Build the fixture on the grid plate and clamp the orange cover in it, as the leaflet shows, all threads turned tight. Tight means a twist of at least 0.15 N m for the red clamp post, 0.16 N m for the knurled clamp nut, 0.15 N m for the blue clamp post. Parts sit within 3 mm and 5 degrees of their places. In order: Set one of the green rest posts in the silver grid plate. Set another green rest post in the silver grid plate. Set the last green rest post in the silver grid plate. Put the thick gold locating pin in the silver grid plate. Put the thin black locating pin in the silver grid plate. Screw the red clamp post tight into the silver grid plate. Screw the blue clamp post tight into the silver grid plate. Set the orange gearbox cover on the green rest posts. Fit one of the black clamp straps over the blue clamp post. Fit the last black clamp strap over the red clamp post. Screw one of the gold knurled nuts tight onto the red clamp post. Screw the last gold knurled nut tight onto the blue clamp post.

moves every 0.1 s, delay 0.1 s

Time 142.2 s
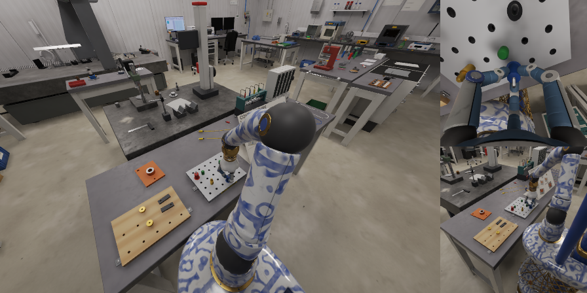C543 R510655366501600500596499471017t500484645i515507645m487510645e529537308

R500498501500508500500
R500498501500507500500
R500498501500507500500
R500498501501507500500i462484469m533476469e500499499
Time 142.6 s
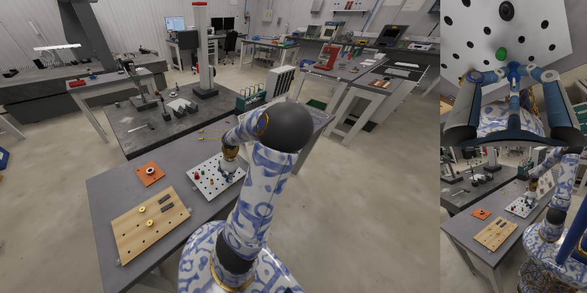C543 R510655366501600500592499461017t500484644i516506645m487510645e528537308

R500498501501507500500
R500498501500506500500
R500498501500506500500i462485469m532475469
R500498501500506500500
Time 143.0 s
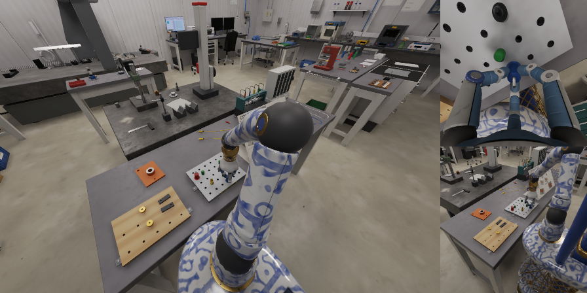C543 R510655366501600500588499453017t500484644i516506645m488510645e528537308

R500498501500507500500
R500498501500507500500
R500498501501506500500t500527482i461486469m532474469
R500498501501505500500
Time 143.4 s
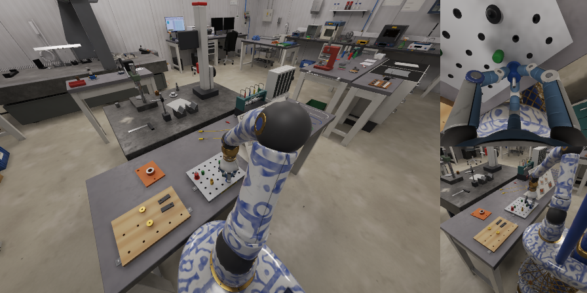C543 R510655366501600500584499445017t500484644i516506645m488510645e527537309

R500498501500505500500
R500498501500506500500m531473468
R500498501500506500500
R500498501500505500500
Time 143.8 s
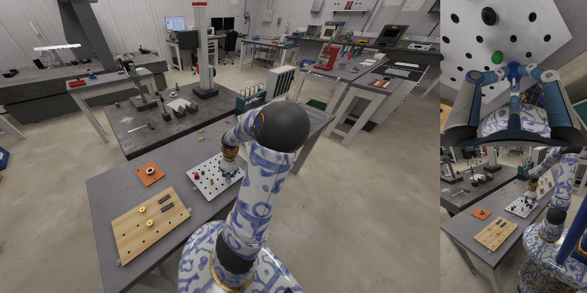C543 R510655366501600500580499440017t500484644i516506645m488510645e526537308

R500498501500505500500t501527482i460487468
R500498501500505500500
R500498501501505500500
R500498501501505500500
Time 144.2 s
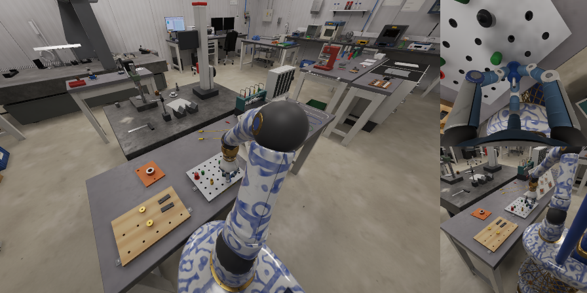C543 R510655366501600500577499436017t500484644i516506645m487510645e526537309

R500498501500505500500t501527482i460488468m531472468
R500498501500504500500
R500498501500504500500
R500498500500504500500
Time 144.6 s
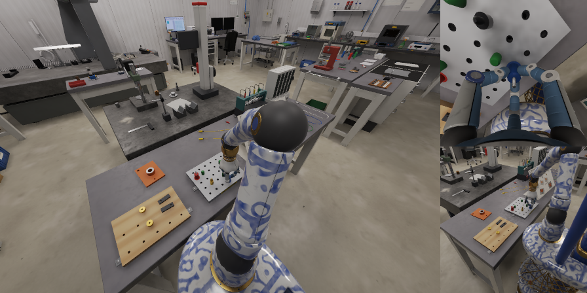C543 R510655366501600500573499431017t500484644i516506645m487510645e525536308

R500498501500504500500t501527482i459488468m530471468
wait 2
Rt501521488i466488476m527477476
Rt500508497i487496495m509491495
Rt500499500i500500501m499500500
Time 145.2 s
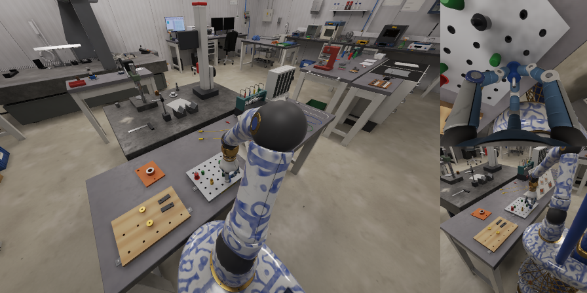C543 R510655366501600500571499429017t500484644i516506645m488510645e525536309

Rt500499500i501501500m499500500
R500499500t500498499i501501499m499500499
Rt500498499i501501499m499500499
Rt500494500i504504500m494502500
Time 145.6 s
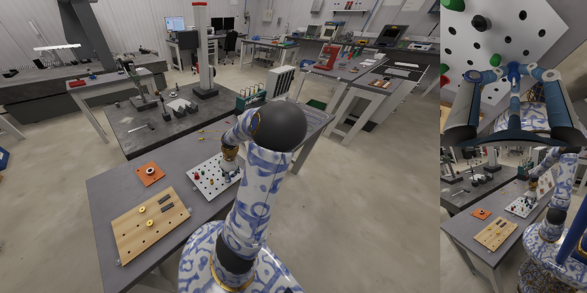C543 R510654366501600500570499429022t500481645i518507645m485513646e525536308

Rt500487501i511509500m486505500
Rt500482502i515511501m483507501
hold
Rt500489502
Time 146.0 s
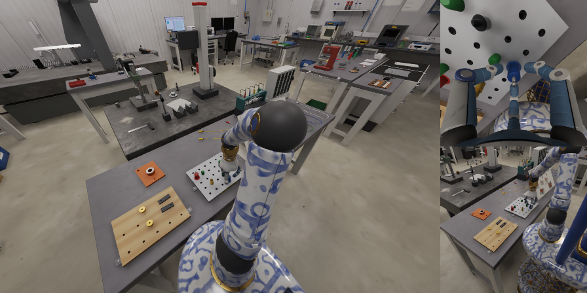C543 R510654366501600500570499428048t500470645i529516646m472517646e525536308

Rt500489502
Rt500488502m498500500
Rt500486502
Rt500485502
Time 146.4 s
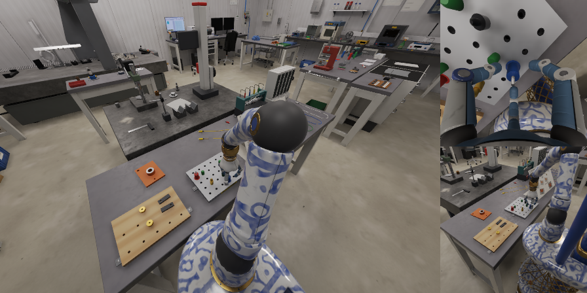C543 R510654366501600500570499428056t500468645i534519646m467519646e525536308

Rt500484502
Rt500483502i500501500
Rt500483502
R498499502t500482503
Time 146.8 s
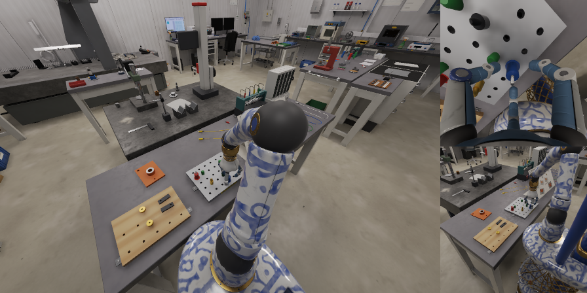C543 R510654366501600501570500428058t500466645i533519646m466519646e524536308

R498492502t500482503
R495483503t500482503
R485477503500498500500t500493501e492496489
R473474504500495500500t500508499e491496491
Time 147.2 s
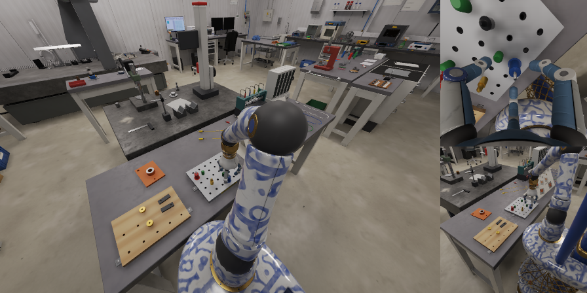C543 R509649366501600501570500429070t500448648i533519646m466519646e523535305

R460484505500490500500t500512499
R450495507499485500500t500510499
R447501507499483501500
R446502507500482501500
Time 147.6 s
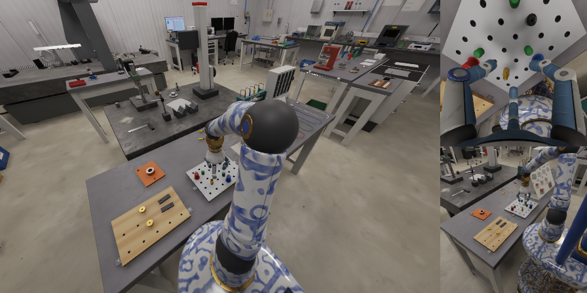C543 R491643369501600500581499441062t500460647i533519646m466519646e520535306

R446502506500481501500e494512529
R446502507500481501500e492515532
R447502508500481501500e488516532
R446501507500481501500e484517531
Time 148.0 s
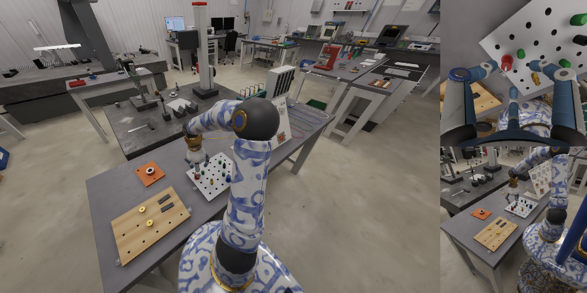C543 R469644372501600500594499465062t500461647i533519646m466519646e517540318

R446501507500482501500e480519530
R446502507500482501500e477520528
R447502507501481501500e474522526
R447502507501481501500e471523524
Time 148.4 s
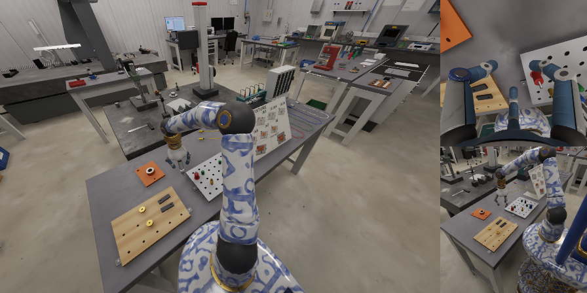C543 R446645375501600500600499491062t500461647i533519646m466519646e509548331

R447501507500482501500e468525522
R446502507500482501500e465527520
R447502507501481501500e462529517
R447502507501481501500
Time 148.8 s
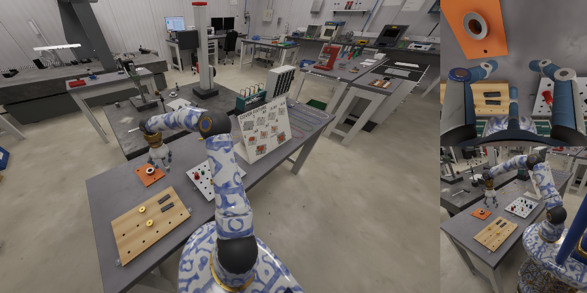C543 R424646378500600499598500518062t500461647i533519646m466519646e495559341

R448505507501483501500
R453510507501486501500
R468516505501491501500
R484520502
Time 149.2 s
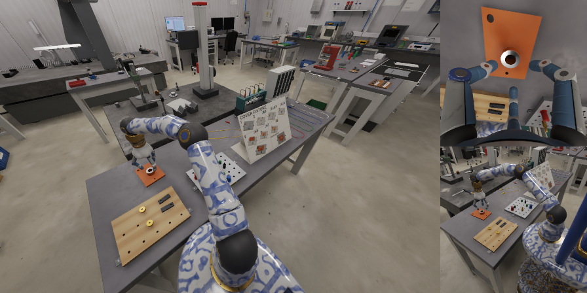C543 R404649381500600500592500539062t500461647i533519646m466519646e478572345

R495514501
R499505501500500500500
hold
hold
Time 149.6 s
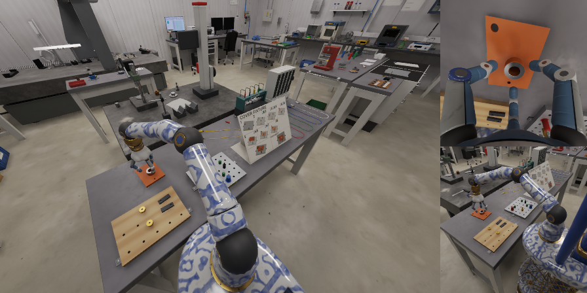C543 R401654381500600500591500541062t500461647i533519646m466519646e473577346

R502507500t500503500i498499500m502499500
R503514500t500508500i494496500m507496500
R502516500t500512500i490494500m510494500
R501513499t500511500i490494500m510494500e503507505
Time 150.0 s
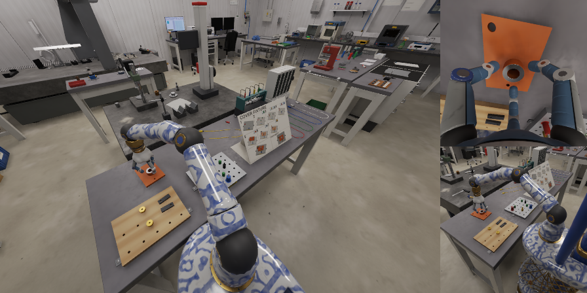C543 R401657381500600500591500541057t500464647i532518646m468518646e473578346

R500507500t500504499i495497499m505497499e503505503
Rt500515494i482490492m518490492
R500500500t500524489i472484484m529484483
Rt500526487i470483481m532482480
Rt500526487i471482481m531481480
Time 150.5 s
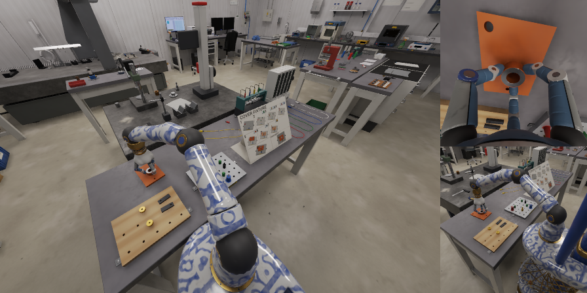C543 R402660381500600500591500541035t500475646i522513645m477514646e474579347

Rt500524488i472483483m530482481
Ri473483483m528482482
R500497500t500523489i473483484
R500487500
R501474500501499500500t500522489i474484484m527482483
R505461500501495501500
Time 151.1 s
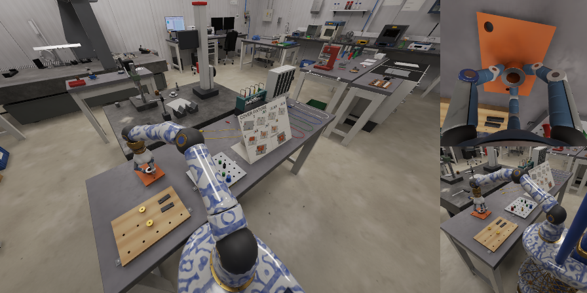C543 R402659381500600500591500541035t500475646i522513645m478514645e474579347

R512455500500490500500i475484485m526483484
R525464500500485500500e526478499
R538478500500481500500
R547489500500480500500
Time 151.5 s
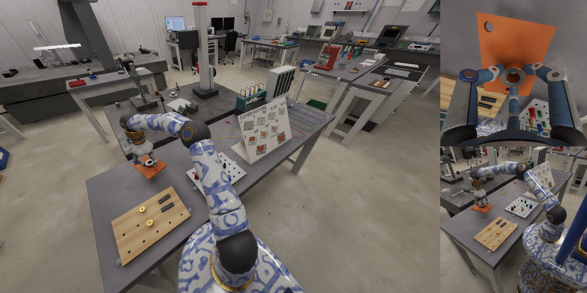C543 R409643381500600501583500556035t500475646i522513645m478513645e480570345

R548493500499480500500
R549495499499480500500
R549496500500480500500e543487497
R549496500500480500500
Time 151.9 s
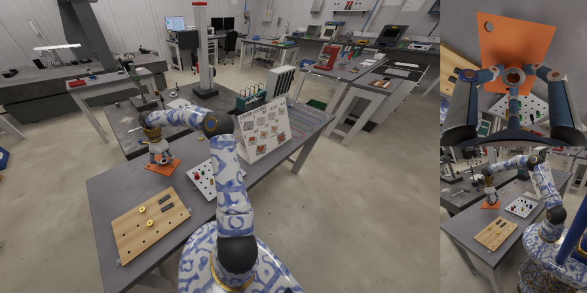C543 R429640381500600501564500577035t500475646i522513645m478513645e498561344

R548496500500480500500
R548495500499480499500
R548495500499480499500t500522490i476484486m525482484e539494491
R548496500499480500500
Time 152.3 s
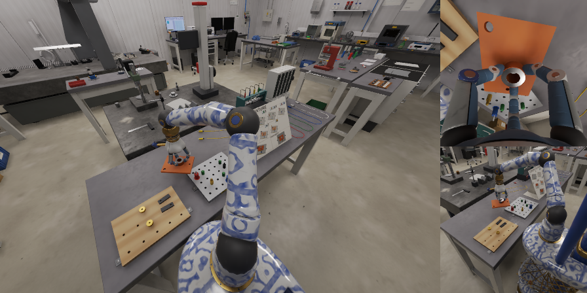C543 R446639381500600501542499591035t500475646i522513645m478513645e515556341

R549496500500481500500
R548496500500481500500
R547495500500480499500e536500486
R547495501499480499500t500522490m525482485
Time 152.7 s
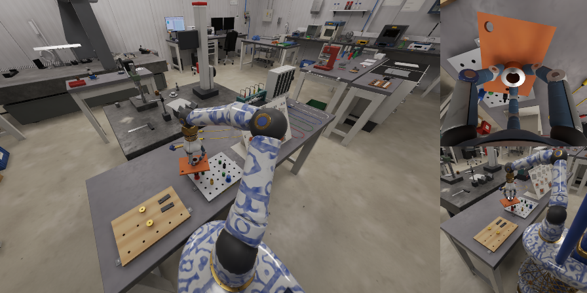C543 R469638381499600501511499599035t500474646i522513645m477513645e531554335

R548496500499480500500i477485486
R546499500500480500500t500521490m524483485
R542503500500481500500i477485487
R529511500500485499500e523512495
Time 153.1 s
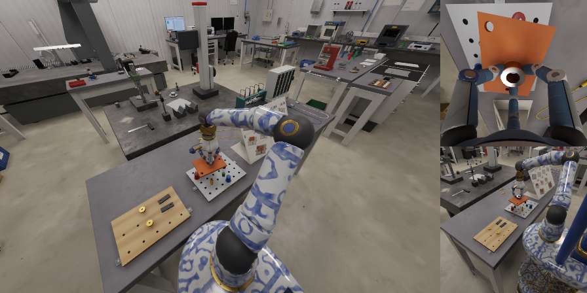C543 R486637381499600501486499599035t500474646i522513645m477513645e546555328

R516517500500489499500e515513502
R506512500499494500500e506508504
R502504500
R500499499500500500500
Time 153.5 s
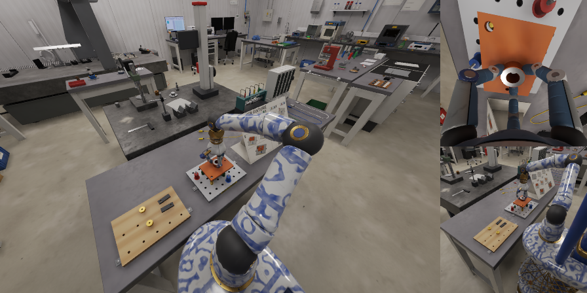C543 R495643381500600500469500595035t500474646i522513645m477513645e553560327

hold
hold
R498499500499500499500
R497500500498500499500
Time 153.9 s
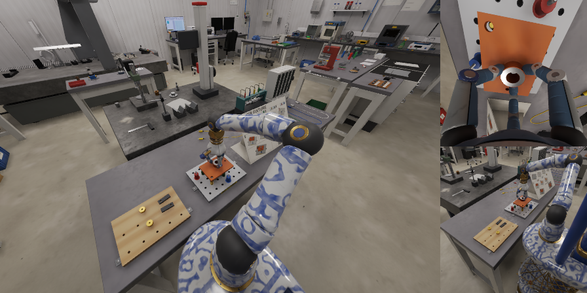C543 R495643381500600500469500595035t500474646i522513645m477513645e553559327

R498502500498500499500
R500504500
R500506500i478484487m524482486
R500507500
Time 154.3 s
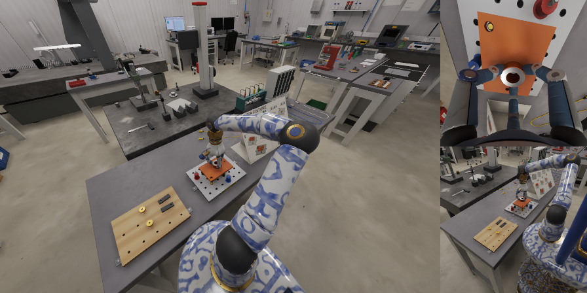C543 R494645381501600498469502595035t500474646i522513645m477513645e552560329

R500506499
R500505499
R500504499
R500503500
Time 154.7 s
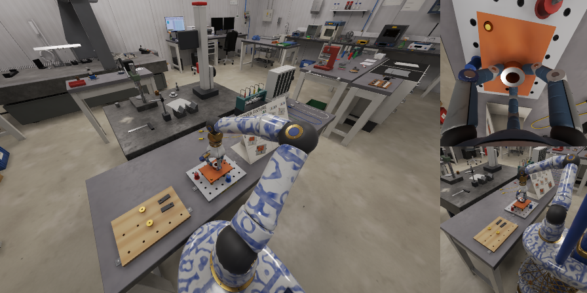C543 R494648381501600498469502595035t500474646i522512645m477512646e552561330

R500501500
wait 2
R500501500t500511496i488492495m512490494
Rt500501500i499500500m501500500
R500500500t500499500i501500500m499500500
Rt500499500i501501500m499501500
Rt500498500i502501500m499501500
Rt500498500i502501500m498501500
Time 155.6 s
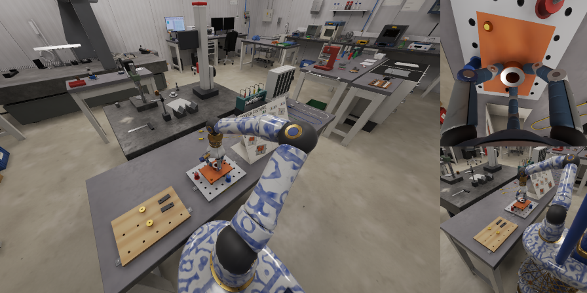C543 R494649381501600498469502595040t500471646i524513646m476514646e551561330

Rt500491500i508505500m492505500
Rt500491500i509505501m491505501
hold
hold
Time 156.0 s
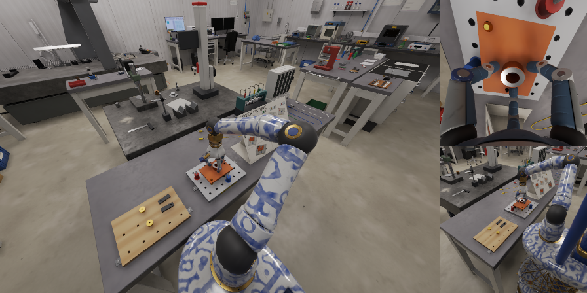C543 R494649381501600498469502595054t500464647i530517646m470517646e552561330

Ri502501500
Ri501501500
hold
R500499500
R500495500
R500490500
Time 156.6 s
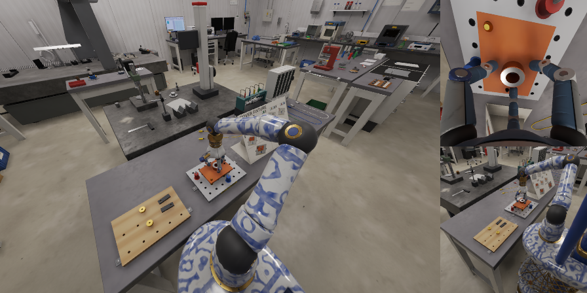C543 R494649381501600498469502595061t500461647i534519646m466519647e552561330

R500484500e501496495
R500478500e501495494
R500481500
R500490500
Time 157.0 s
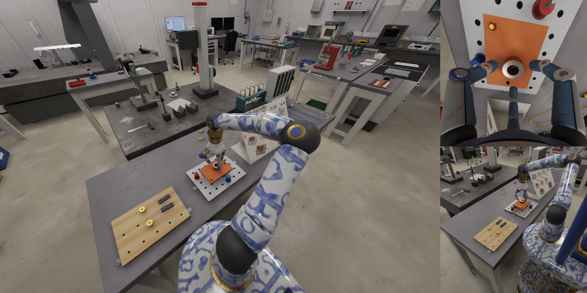C543 R494642381501600498469502595061t500461647i534519646m466519647e552560328

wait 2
Rt500499500
Rt500493502i506503502m494504501
Rt500481504i517510504m482511503
Rt500468503i529517502m471517502
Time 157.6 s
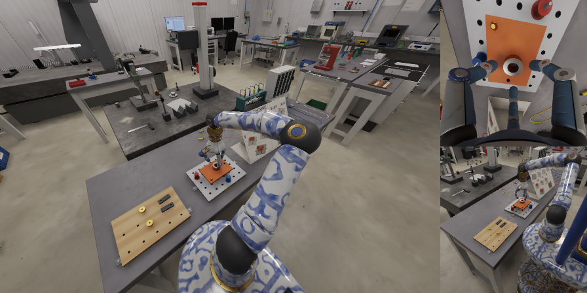C543 R494640381501600498469502595064t500460647i535520647m466519647e551559328

Rt500464498i531518498m469518498
Rt500476496i522513496m478513496
Rt500487497
Rt500496499
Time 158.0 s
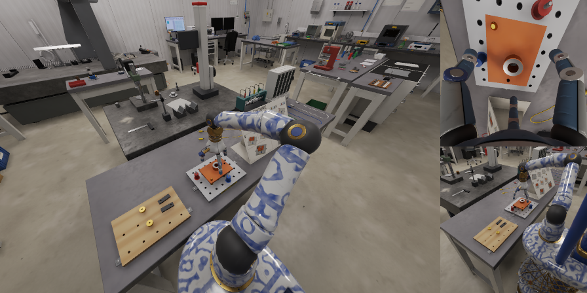C543 R494640381501600498469502595138t500422648i567538648m433538648e551559328

hold
hold
R493490493t500505499i496498500m504497500
R484483486500499500500t500511499i491495500m509495500
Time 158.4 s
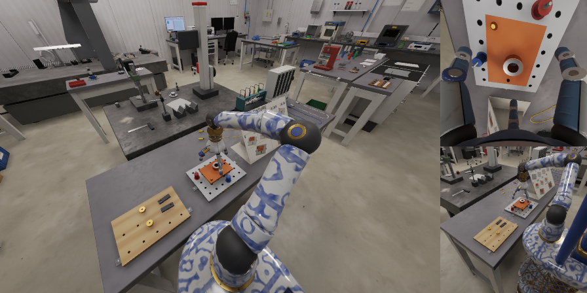C543 R494640381501600498469502595142t500418647i570541647m429541646e551559328

R472490475500497500500t500511500i490494500m511494500
R463502468500496500500t500510500i490494500m510494500e486491501
R459509464500495500500t500507500i491494500m510494500e483494505
R459511463500494501500t500506500i490494500m510494500e481495507
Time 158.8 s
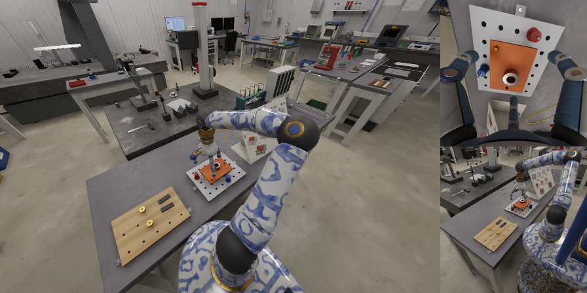C543 R484637372501600499466502594123t500430647i560535647m440535647e547554326

R458511463500493501500t500505500i490495500m510494500e478495508
R458510463500492501500t500506500i490495500m510494500e475496509
R458511463500492501500t500507500i490494500m510494500e471497511
R459511463500493501500t500508500i490494500m510494500e468497511
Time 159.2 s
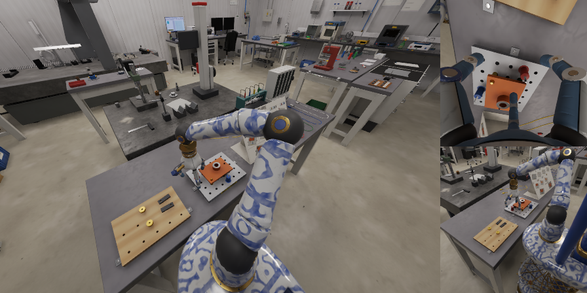C543 R466642357501600500457501590100t500437647i548528647m452528647e537552329

R458511464500493501500t500509500i490494496m510494495e465498511
R459511464499493501500t500509500i490494492m510494492e463500511
R460514465499494501500t500509500i490494489m511494488e460502511
R463517468500496501500t500509499i491495489m504498494e460504510
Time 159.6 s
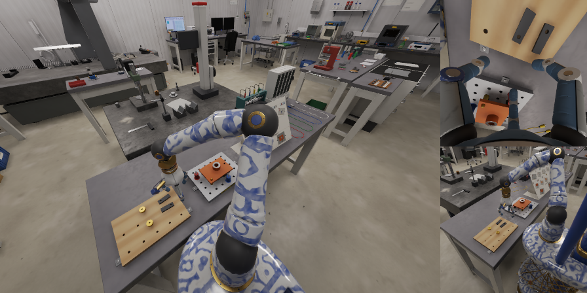C543 R448646342501600500448500585073t500448647i536521643m465520643e522551334

R475522478t500511493i496498494m504498494e468508509
R487523488t500512489i497499496m503499496
R496515496t500512488m503498497
Rt500512496i492495496m508495496
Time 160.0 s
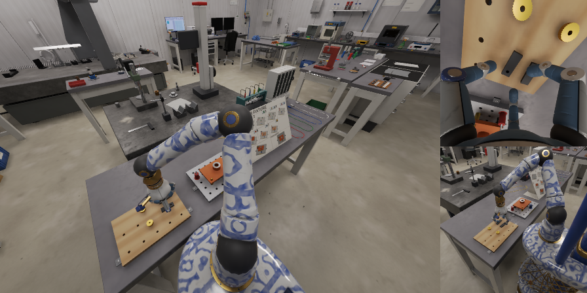C543 R437655332501600500445500583053t500461641i528516633m472516634e508553337

Rt500498502i500499500m500499500
Rt500499499
R500501500t500501497i499499500m501499500
R500507500500499500500t500500498i502501501m498501501
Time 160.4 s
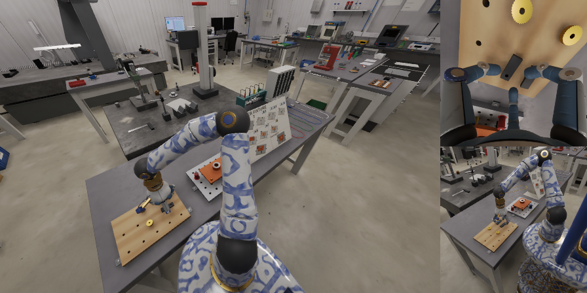C543 R437656332500600500445500583045t500467637i525514632m475514632e507553338

R501513500t500501497m499501500
R501515500t500500498
R501514500i501501500
R501510500
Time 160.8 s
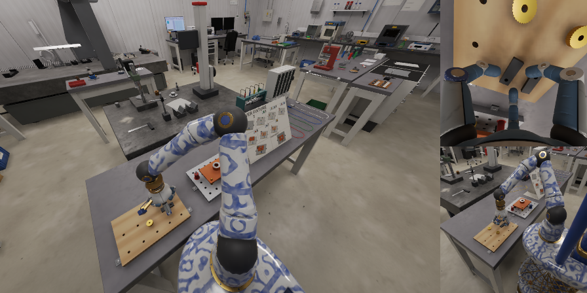C543 R437661332500600500444500583045t500469633i526515633m474515633e506555339

R500506500
R500503500
hold
hold
